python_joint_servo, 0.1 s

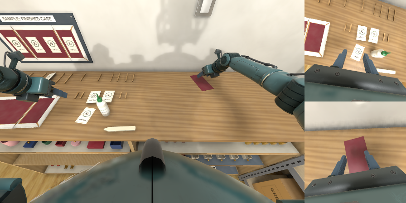R joints 77 35 -86 44 89 -44 -5, 723 -330 56, 57 14 -81, 23 -97 -1, 55. L joints 103 91 -99 128 73 -70 41, 423 375 175, 51 1 -86, 0 -100 -1, 50. Torso joints 419. Base. Head 0 48. Camera 108 0 485, 67 0 -74, 0 -100 0
right.servo_j([1.349, 0.608, -1.503, 0.774, 1.551, -0.770, -0.095])
right.gripper.move(0.055)
left.servo_j([1.797, 1.583, -1.721, 2.234, 1.272, -1.216, 0.707])
left.gripper.move(0.050)
torso.move(0.419)
base.move(0.000, 0.000, 0.000)
head.move(0.001, 0.837)

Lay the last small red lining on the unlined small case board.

right.servo_j([1.335, 0.594, -1.490, 0.740, 1.567, -0.765, -0.137])
left.servo_j([1.797, 1.581, -1.721, 2.233, 1.272, -1.217, 0.709])
head.move(-0.001, 0.837)
